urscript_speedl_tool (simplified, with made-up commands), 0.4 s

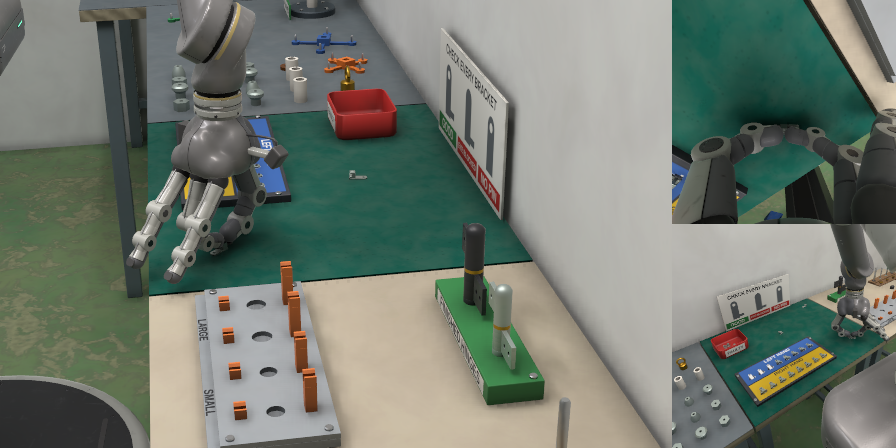R -161 654 1310, -3 100 -4, -59 -5 -80, 1, tips 0 -13 159, 30 121 160, 0 11 161, -30 124 157. Camera 1446, -1 43 90, 100 2 0

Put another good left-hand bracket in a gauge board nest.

speedl(in_tool([0.000, 0.001, -0.009, 0.00, 0.00, 0.00]), a=5)
rq_move(255)
set_thumb([0.000, -0.005, -0.003])
set_index([0.000, -0.014, 0.014])
set_middle([0.000, 0.001, -0.005])
set_ring([0.000, -0.017, 0.013])
